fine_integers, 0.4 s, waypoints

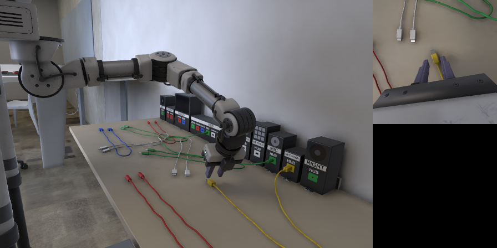R 661 -286 49, 13 49 -86, 96 -27 0, 30. Base. Camera 211 -796 380, 53 81 -25, 84 -54 4
66057,-28603,4863,-21954,-16676,-5925,2971,0,0,0

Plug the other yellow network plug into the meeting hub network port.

66339,-27900,1666,-21962,-16677,-5926,2971,4,0,1
